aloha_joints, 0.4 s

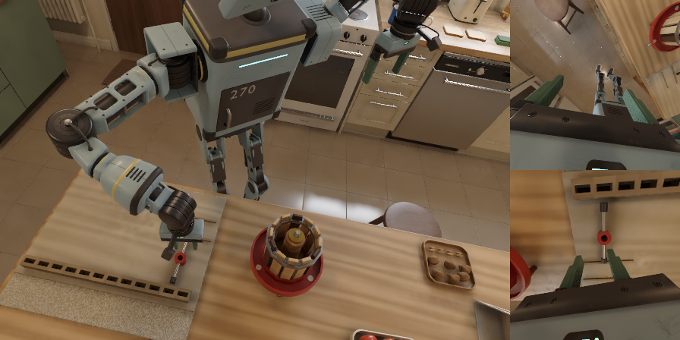R joints 97 70 -102 106 -96 74 67, 412 -401 122, 0 1 -100, -50 -86 -1, 44. L joints -2 142 39 108 142 -87 42, 352 251 495, 0 0 -100, 0 -100 0, 110. Torso joints 499. Base. Camera 799 -477 986, -49 37 -79, 50 86 9
[-0.035, 2.479, 0.684, 1.883, 2.478, -1.515, 0.727, 1.00, 1.691, 1.226, -1.784, 1.852, -1.681, 1.290, 1.173, 0.40, 0.499, 0.000, 0.000, 0.000]

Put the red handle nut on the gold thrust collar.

[-0.034, 2.479, 0.684, 1.883, 2.478, -1.516, 0.728, 1.00, 1.631, 1.236, -1.845, 1.800, -1.725, 1.178, 1.328, 0.40, 0.499, 0.000, 0.000, 0.000]
